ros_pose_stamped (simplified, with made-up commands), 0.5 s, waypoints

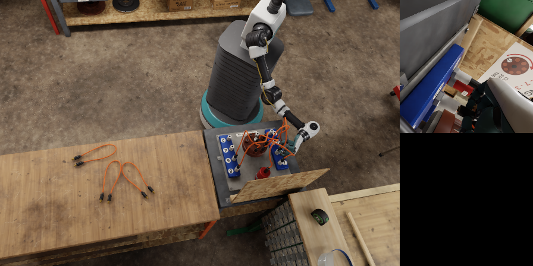R 451 -598 946, -82 -53 -19, 55 -84 -2, 2, tips 15 35 105, 18 60 107, 7 45 62, -10 43 55, -22 42 51. Base. Camera 314 -1455 2387, -17 43 -89, 84 53 10
pose: {position: {x: 0.4511, y: -0.5985, z: 0.9459}, orientation: {x: 0.739, y: 0.224, z: -0.611, w: 0.175}}
gripper: {position: 0.0024}
thumb: {thumb_x: 0.0152, thumb_y: 0.0354, thumb_z: 0.1053}
index: {index_x: 0.0181, index_y: 0.0603, index_z: 0.1073}
middle: {middle_x: 0.0067, middle_y: 0.0453, middle_z: 0.0624}
ring: {ring_x: -0.0102, ring_y: 0.0429, ring_z: 0.0555}
little: {little_x: -0.0221, little_y: 0.0420, little_z: 0.0506}
base: {forward: 0.0000, left: 0.0000, turn_left: 0.000}

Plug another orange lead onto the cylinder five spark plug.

pose: {position: {x: 0.4495, y: -0.5972, z: 0.9307}, orientation: {x: 0.736, y: 0.230, z: -0.614, w: 0.168}}
gripper: {position: 0.0000}
thumb: {thumb_x: 0.0223, thumb_y: 0.0627, thumb_z: 0.0841}
index: {index_x: 0.0261, index_y: 0.0285, index_z: 0.0823}
middle: {middle_x: 0.0067, middle_y: 0.0454, middle_z: 0.0624}
ring: {ring_x: -0.0106, ring_y: 0.0423, ring_z: 0.0557}
little: {little_x: -0.0216, little_y: 0.0420, little_z: 0.0506}
base: {forward: 0.0001, left: 0.0001, turn_left: 0.000}
